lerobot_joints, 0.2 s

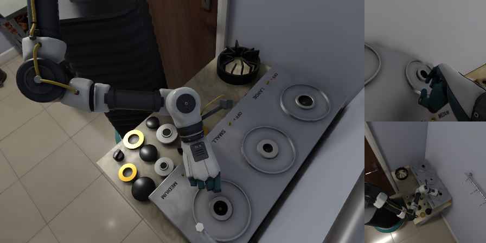R joints -19 53 93 0 -69 96, 324 -629 109, 6 -20 -98, 25 -95 21, 7, tips 18 31 106, 18 63 108, 6 43 74, -10 40 65, -22 39 59. Torso joints 449. Base. Camera 299 -801 683, -6 53 -84, 99 -3 -9
{"j1.pos": -19.4, "j2.pos": 52.7, "j3.pos": 93.3, "j4.pos": -0.2, "j5.pos": -69.2, "j6.pos": 95.9, "grip.pos": 7, "thumb_x.pos": 17.8, "thumb_y.pos": 31.1, "thumb_z.pos": 106.3, "index_x.pos": 17.7, "index_y.pos": 63.2, "index_z.pos": 108.0, "middle_x.pos": 5.9, "middle_y.pos": 43.0, "middle_z.pos": 74.0, "ring_x.pos": -9.9, "ring_y.pos": 40.3, "ring_z.pos": 64.7, "little_x.pos": -21.5, "little_y.pos": 39.2, "little_z.pos": 59.0, "t1.pos": 448.9, "forward.pos": 0.0, "left.pos": 0.0, "turn_left.pos": 0.0}

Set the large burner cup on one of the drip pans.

{"j1.pos": -19.6, "j2.pos": 53.1, "j3.pos": 93.6, "j4.pos": 0.3, "j5.pos": -69.5, "j6.pos": 96.0, "grip.pos": 7, "thumb_x.pos": 17.8, "thumb_y.pos": 30.7, "thumb_z.pos": 106.1, "index_x.pos": 17.7, "index_y.pos": 63.2, "index_z.pos": 107.6, "middle_x.pos": 5.7, "middle_y.pos": 43.2, "middle_z.pos": 74.3, "ring_x.pos": -9.9, "ring_y.pos": 40.3, "ring_z.pos": 65.4, "little_x.pos": -21.0, "little_y.pos": 39.2, "little_z.pos": 59.0, "t1.pos": 448.9, "forward.pos": 0.0, "left.pos": 0.0, "turn_left.pos": 0.0}
